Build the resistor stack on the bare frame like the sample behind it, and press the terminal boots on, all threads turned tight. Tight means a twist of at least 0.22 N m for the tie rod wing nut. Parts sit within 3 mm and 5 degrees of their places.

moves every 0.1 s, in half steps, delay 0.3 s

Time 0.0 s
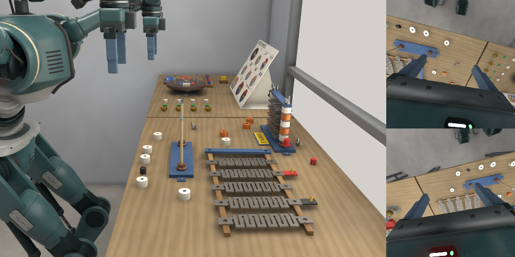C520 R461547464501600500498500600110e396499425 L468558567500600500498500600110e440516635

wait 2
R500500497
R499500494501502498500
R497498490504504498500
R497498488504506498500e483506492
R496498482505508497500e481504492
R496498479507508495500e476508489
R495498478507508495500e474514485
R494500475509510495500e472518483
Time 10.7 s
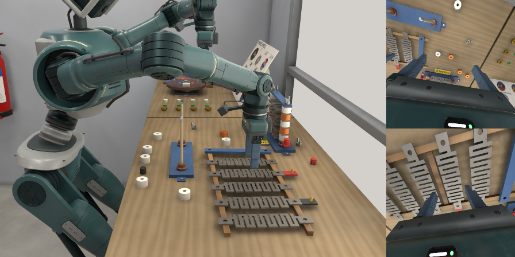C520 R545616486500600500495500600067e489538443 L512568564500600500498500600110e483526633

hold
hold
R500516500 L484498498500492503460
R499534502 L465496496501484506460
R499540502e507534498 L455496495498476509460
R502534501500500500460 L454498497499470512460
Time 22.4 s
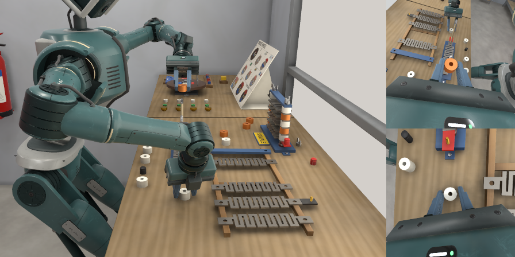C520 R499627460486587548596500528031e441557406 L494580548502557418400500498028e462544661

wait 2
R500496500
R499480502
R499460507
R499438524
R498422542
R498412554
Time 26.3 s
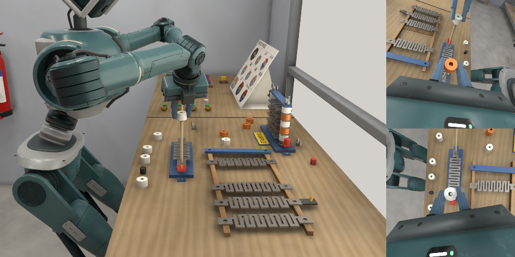C520 R496587496491586549596494528028e454544411 L494586537498557418400494498028e473543654

R498534499497500508500 L501522498501498493500
R500538500498500509500 L500518500501500493500
R500554500 L500524500
R500570500 L500536500
R498582499 L500552500
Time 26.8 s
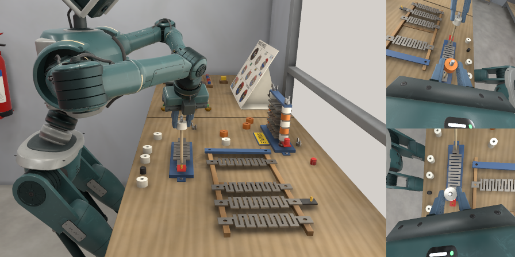C520 R496594496488587548596498528028e454546411 L494593537501557418400498497028e473544653

R500584500 L500568500501500498500
R500572500e512512504 L500578500
R500554500500500500518e510506503 L500578500
R500528500 L500564500
L498548499500500500518
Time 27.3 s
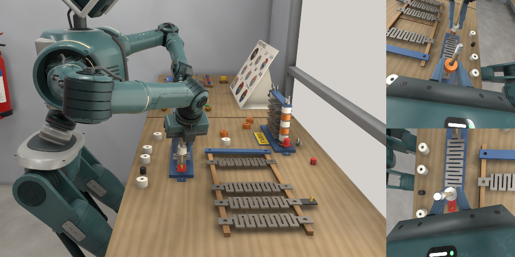C520 R496614496486586548596500528028e457551411 L494606537502557418400500497028e476548652

L500526500
R500500500
hold
R500498497 L500500500
R504486488
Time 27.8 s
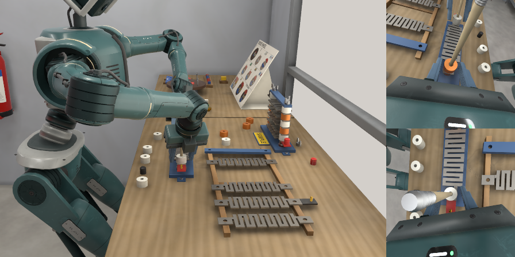C520 R496619496486586548596500528046e459552412 L494619537502556418400500498044e479554649

R510470475498496499500 L499498502
R516456457494486498500 L499488514
R523444442490476497520 L501478528503502500500
R528438435488470496500 L500482548507508501500
R530438439488466493500 L496490566513516500500
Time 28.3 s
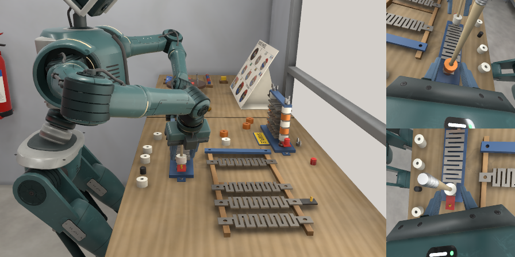C520 R497615492485587547595500530046e457552411 L494618538502557418400500498046e479554649

R531448458488464493500 L488496580518522499500
R532460482488464493500e537468524 L476500585521528499500
R531474509488464493500 L457506581522530497500
R531486532487464490500 L441508568524530496500
R529498553490464490500 L434510548525528494500e476476514
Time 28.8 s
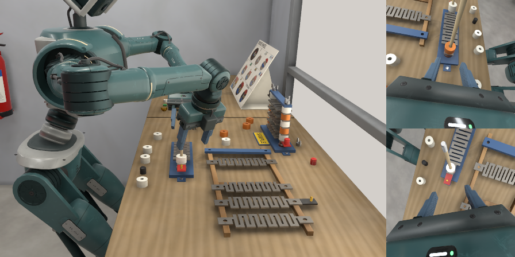C520 R505600478479592533583499556066e457548412 L492615554493565425400500510046e468557659

R531506568490466490500 L438512527525528494500
R533510572491466488500 L447510499522528495500
R534514570493464487500 L456508478519524495500
R539516561494464488500 L468504467515518494500
R544520555494466488500 L480502467509514495500
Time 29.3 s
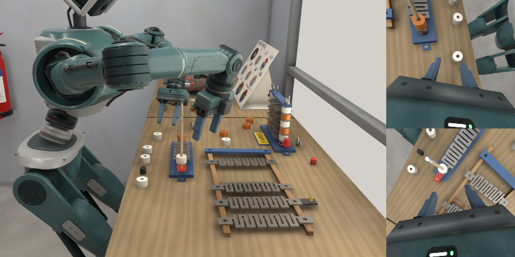C520 R513598490479596516560500580066e473539423 L477617567479580444407500536046e459553664

R550526547496466486500 L490502480505508497500
R556534539496466486500
R563540529497466485500
R569546519498466486500
R573550507498466486500 L501500498
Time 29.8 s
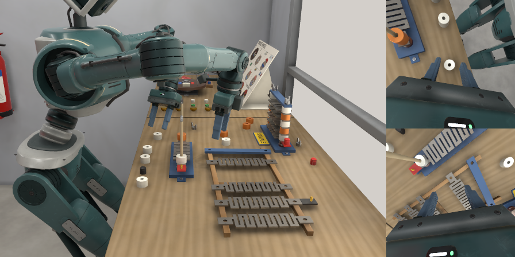C520 R525603505487599504531500595066e488538440 L471618561476586456412500548046e471550656

R572552498500470487500e518524532
R558544495500476490500 Le500492500
R542530495501484493500
R522516495499492494500
R507506498
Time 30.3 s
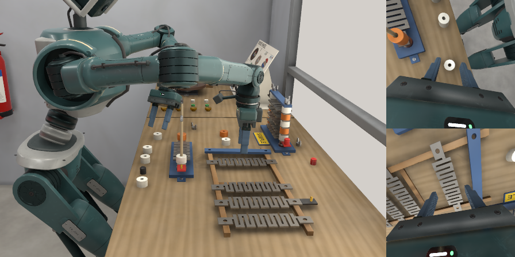C520 R543616507498600500501500600066e496545451 L471619561476586456412500548046e471550656

hold
hold
hold
R499518502
R498534503
R498542503502500501500
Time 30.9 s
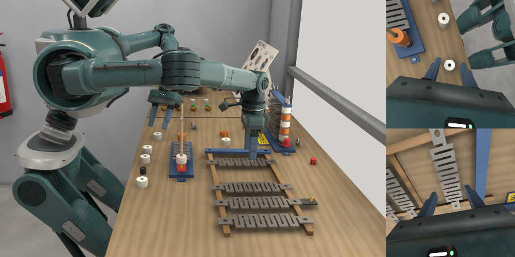C520 R547619507501600499496501600066e497547453 L471618561476586456412500548046e471549656

R499536502
R500522500
R501508498
hold
R500500500500500500460
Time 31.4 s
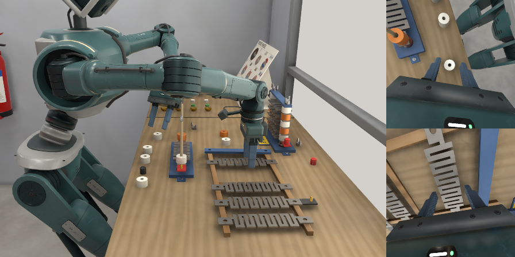C520 R547626507500600500496500600066e498551454 L471618561476586456412500548046e471549656

R500500500500500500460
R500500500500500500460
R500500500500500500460
R500500500500500500490
R500500500500500500490
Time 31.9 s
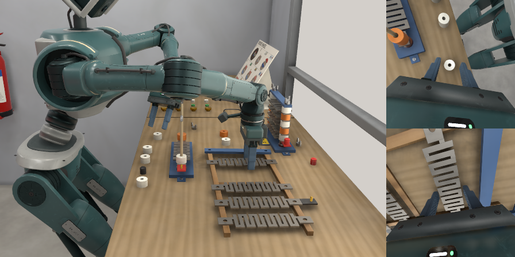C520 R547628507500600500496500600054e498552454 L471618561476586456412500548046e471549656

R500500500500500500490
hold
R500496500
R498480499
R494460498500504500500
R482438494500514500500
R467424487500524500500
R455412480500532500500
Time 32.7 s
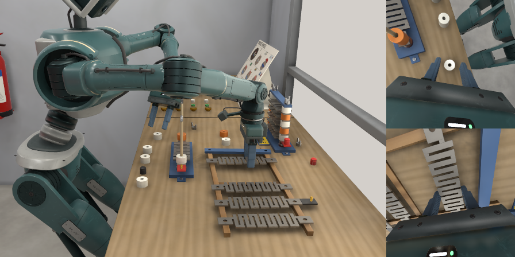C520 R547625507500600500496500600050e497551454 L471618561476586456412500548046e471549656

R449410478500536500500e467446458
R449408478499538502500e463446460
R449408478500540503500e462450465
R449412480500540503500
R451418487499538502500
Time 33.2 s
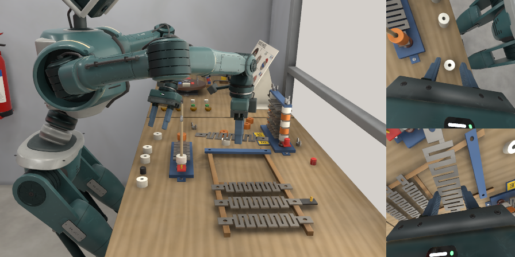C520 R537604503501600500522500598050e491540445 L471618561476586456412500548046e471549656

R454430500500538500500
R457440512500538500500
R460450525500538503500
R463460534500538503500
R467470542500538500500
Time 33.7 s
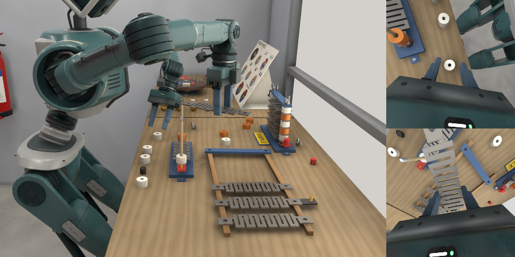C520 R524583500501600500555499584050e482529437 L471618561476586456412500548046e471549656

R469478546500538500500e499466530
R464486546500538500500
R460492537500540500500
R455500525502540501500
R449508516502538501500
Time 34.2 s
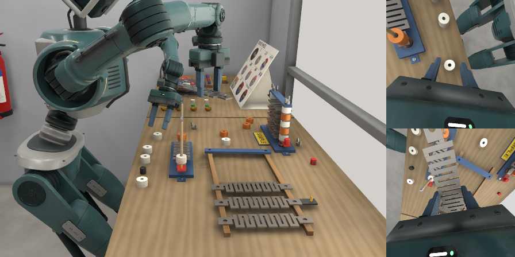C520 R514574510501600500581500559050e481521442 L471618561476586456412500548046e471549656

R443518504500538500500
R437524493500538500500
R434528484502536501500e476490476
R438530479502534501500e474490475
R450526483500528500500
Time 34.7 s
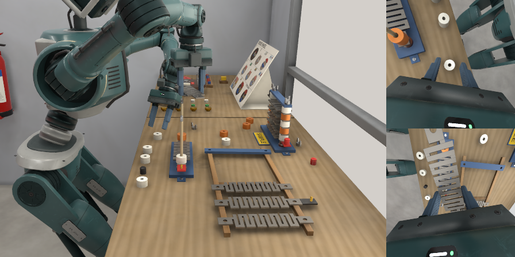C520 R501577515501600500596499527050e479516444 L471618561476586456412500548046e471549656

R464518487500518500500
R482508494500510500500
hold
hold
hold
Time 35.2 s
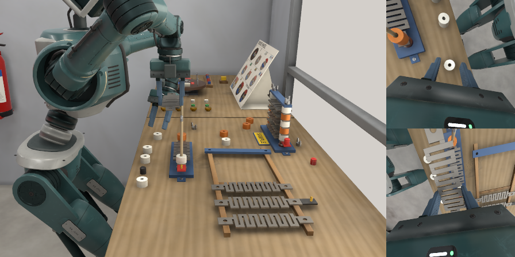C520 R488583511501600500600499503050e473514439 L471618561476586456412500548046e471549656

hold
R519504502504500501500
R539508502
R543512503504500501500
R533514503504498501500
R519518502
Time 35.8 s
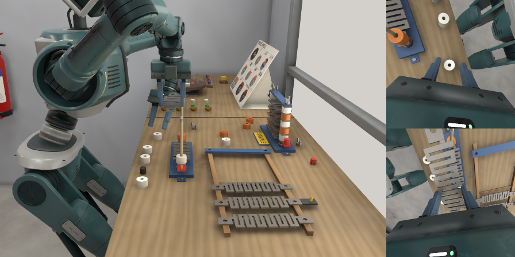C520 R490584511500600502600500502050e473515438 L471618561476586456412500548046e471549656

R508520499
R500520500501500498500
R499520502
R500520500
R500518500e502500504
